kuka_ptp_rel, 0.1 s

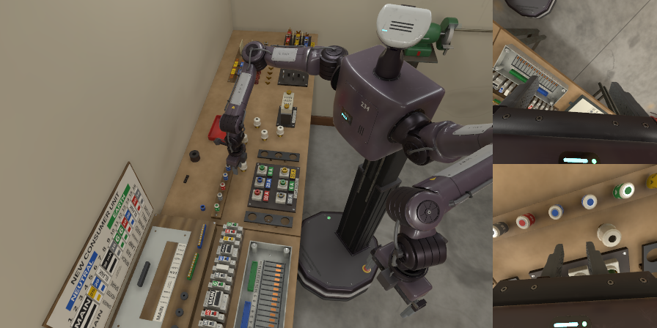R joints 85 50 -116 93 -61 -7 -1, 461 -288 89, 0 -4 -100, -73 -69 2, 34. L joints -3 139 -3 97 -74 48 104, 403 481 470, 0 0 -100, 0 100 0, 110. Torso joints 924. Base. Camera 771 594 1249, -24 -59 -77, -90 43 -5

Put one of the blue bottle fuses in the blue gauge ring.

R: PTP_REL {A1 -0.37, A2 -1.68, A3 -0.21, A4 -4.61, A5 0.95, A6 2.49, A7 -5.17}
L: PTP_REL {A1 0.08, A2 -0.01, A3 -0.03, A4 0.05, A5 -0.02, A6 -0.01, A7 0.00}
